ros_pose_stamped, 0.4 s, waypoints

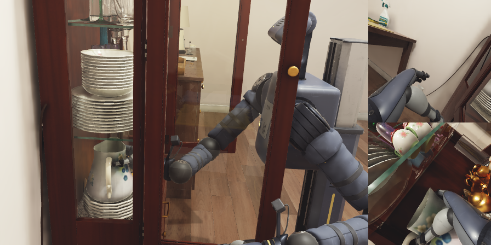R 608 114 225, 88 46 10, 46 -89 5, 96, tips 16 -8 123, 23 112 117, 3 107 122, -16 109 116, -36 121 88. L 314 410 116, 74 -50 -45, -63 -75 -20, 96, tips 15 12 123, 21 -106 124, 4 -106 125, -13 -107 122, -28 -104 102. Camera 376 1104 673, 1 -95 -31, -100 -3 5
right_pose: {position: {x: 0.6078, y: 0.1144, z: 0.2247}, orientation: {x: -0.647, y: -0.174, z: -0.725, w: 0.160}}
right_gripper: {position: 0.0960}
right_thumb: {thumb_x: 0.0156, thumb_y: -0.0077, thumb_z: 0.1234}
right_index: {index_x: 0.0230, index_y: 0.1122, index_z: 0.1174}
right_middle: {middle_x: 0.0029, middle_y: 0.1071, middle_z: 0.1216}
right_ring: {ring_x: -0.0155, ring_y: 0.1095, ring_z: 0.1164}
right_little: {little_x: -0.0355, little_y: 0.1212, little_z: 0.0882}
left_pose: {position: {x: 0.3136, y: 0.4096, z: 0.1161}, orientation: {x: 0.780, y: -0.343, z: 0.515, w: 0.095}}
left_gripper: {position: 0.0960}
left_thumb: {thumb_x: 0.0150, thumb_y: 0.0120, thumb_z: 0.1231}
left_index: {index_x: 0.0211, index_y: -0.1057, index_z: 0.1242}
left_middle: {middle_x: 0.0040, middle_y: -0.1062, middle_z: 0.1253}
left_ring: {ring_x: -0.0126, ring_y: -0.1069, ring_z: 0.1215}
left_little: {little_x: -0.0281, little_y: -0.1044, little_z: 0.1022}

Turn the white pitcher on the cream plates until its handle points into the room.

right_pose: {position: {x: 0.6083, y: 0.1151, z: 0.2237}, orientation: {x: -0.646, y: -0.176, z: -0.725, w: 0.158}}
right_gripper: {position: 0.0846}
right_thumb: {thumb_x: 0.0141, thumb_y: 0.0236, thumb_z: 0.1260}
right_index: {index_x: 0.0270, index_y: 0.0962, index_z: 0.1214}
right_middle: {middle_x: 0.0034, middle_y: 0.0913, middle_z: 0.1245}
right_ring: {ring_x: -0.0170, ring_y: 0.0893, ring_z: 0.1195}
right_little: {little_x: -0.0364, little_y: 0.1107, little_z: 0.0979}
left_pose: {position: {x: 0.3139, y: 0.4098, z: 0.1158}, orientation: {x: 0.780, y: -0.343, z: 0.514, w: 0.095}}
